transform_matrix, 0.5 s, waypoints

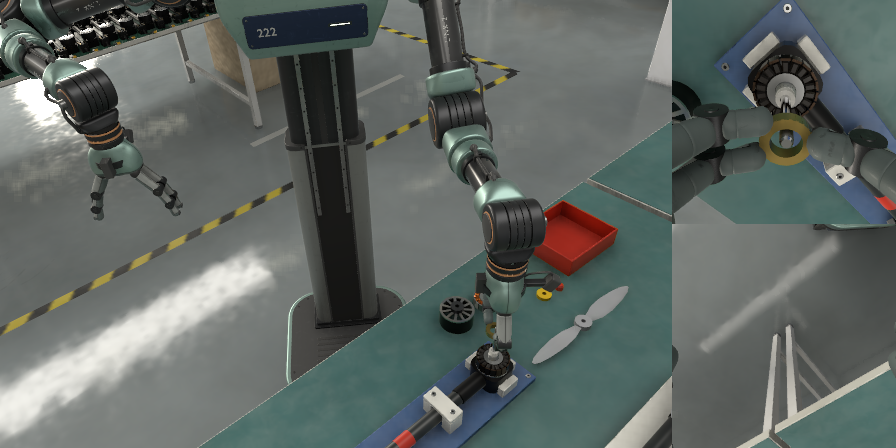R 322 -352 294, 0 0 -100, 0 100 0, 126, tips 0 -75 146, 12 74 147, -12 74 147. L 560 270 138, 0 0 -100, 99 -15 0, 20, tips 0 21 129, 12 -14 130, -12 -17 131. Base. Camera 1121 47 868, -77 -3 -64, 4 99 -10
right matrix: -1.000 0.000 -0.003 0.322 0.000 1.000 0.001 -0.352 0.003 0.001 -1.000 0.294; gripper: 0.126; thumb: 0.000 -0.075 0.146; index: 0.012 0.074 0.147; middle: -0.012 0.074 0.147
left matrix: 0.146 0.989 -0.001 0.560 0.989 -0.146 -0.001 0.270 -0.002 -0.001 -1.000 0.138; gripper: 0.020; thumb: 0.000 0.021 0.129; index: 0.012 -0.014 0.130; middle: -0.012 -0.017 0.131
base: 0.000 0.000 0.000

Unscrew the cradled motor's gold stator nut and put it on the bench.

right matrix: -1.000 0.000 -0.001 0.322 0.000 1.000 0.001 -0.352 0.001 0.001 -1.000 0.294
left matrix: 0.676 0.737 0.000 0.526 0.737 -0.676 0.002 0.297 0.001 -0.001 -1.000 0.166; gripper: 0.005; thumb: 0.000 0.013 0.125; index: 0.012 -0.009 0.127; middle: -0.012 -0.008 0.126
